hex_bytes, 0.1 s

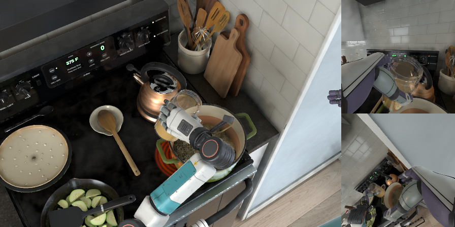R 463 917 630, -95 29 -13, -4 30 95, 93, tips 15 -10 122, 21 103 119, 4 105 123, -13 105 119, -28 101 98. L 54 1062 707, -2 69 73, 87 37 -32, 87, tips 18 5 123, 19 -99 120, 4 -95 124, -13 -95 120, -28 -95 102. Camera 1330, 2 84 55, 100 -2 0

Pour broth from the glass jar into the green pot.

8008008008008008000008008008008008008008008008008008008008008008007F67F98088327E183E38F80080080080080080080080080080C852801800800800
